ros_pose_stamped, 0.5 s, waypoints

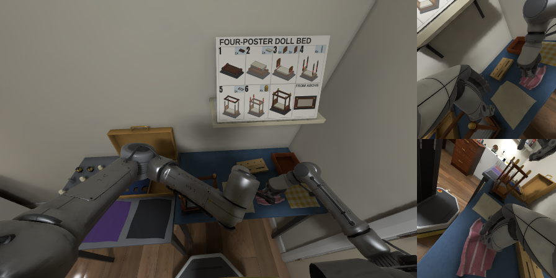R 429 -359 44, 0 0 -100, 4 100 0, 0, tips 18 48 132, 26 60 134, 6 57 133, -11 46 60. L 398 -154 233, 0 0 -100, -95 31 0, 32, tips 15 -26 134, 26 -75 135, 7 -75 136, -11 -43 72. Base. Head -4 45. Camera 136 -8 785, 70 -5 -71, -7 -100 0
right_pose: {position: {x: 0.4294, y: -0.3593, z: 0.0439}, orientation: {x: 0.019, y: 1.000, z: 0.002, w: 0.002}}
right_gripper: {position: 0.0000}
right_thumb: {thumb_x: 0.0183, thumb_y: 0.0477, thumb_z: 0.1320}
right_index: {index_x: 0.0258, index_y: 0.0601, index_z: 0.1342}
right_middle: {middle_x: 0.0065, middle_y: 0.0570, middle_z: 0.1327}
right_ring: {ring_x: -0.0108, ring_y: 0.0465, ring_z: 0.0602}
left_pose: {position: {x: 0.3980, y: -0.1542, z: 0.2330}, orientation: {x: -0.585, y: 0.811, z: 0.001, w: 0.000}}
left_gripper: {position: 0.0324}
left_thumb: {thumb_x: 0.0146, thumb_y: -0.0263, thumb_z: 0.1339}
left_index: {index_x: 0.0256, index_y: -0.0748, index_z: 0.1353}
left_middle: {middle_x: 0.0067, middle_y: -0.0749, middle_z: 0.1356}
left_ring: {ring_x: -0.0106, ring_y: -0.0434, ring_z: 0.0715}
base: {forward: 0.0000, left: 0.0000, turn_left: 0.000}
head: {pan: -0.069, tilt: 0.785}

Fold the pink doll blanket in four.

right_pose: {position: {x: 0.4295, y: -0.3595, z: 0.0807}, orientation: {x: 0.019, y: 1.000, z: 0.003, w: 0.001}}
right_thumb: {thumb_x: 0.0192, thumb_y: 0.0647, thumb_z: 0.1239}
right_index: {index_x: 0.0235, index_y: 0.0498, index_z: 0.1301}
right_middle: {middle_x: 0.0057, middle_y: 0.0518, middle_z: 0.1303}
right_ring: {ring_x: -0.0108, ring_y: 0.0458, ring_z: 0.0619}
left_pose: {position: {x: 0.3987, y: -0.1543, z: 0.2328}, orientation: {x: -0.585, y: 0.811, z: 0.001, w: 0.000}}
left_gripper: {position: 0.0326}
left_thumb: {thumb_x: 0.0147, thumb_y: -0.0256, thumb_z: 0.1342}
left_index: {index_x: 0.0254, index_y: -0.0749, index_z: 0.1356}
left_middle: {middle_x: 0.0063, middle_y: -0.0752, middle_z: 0.1354}
left_ring: {ring_x: -0.0106, ring_y: -0.0434, ring_z: 0.0709}
base: {forward: 0.0003, left: 0.0002, turn_left: 0.001}
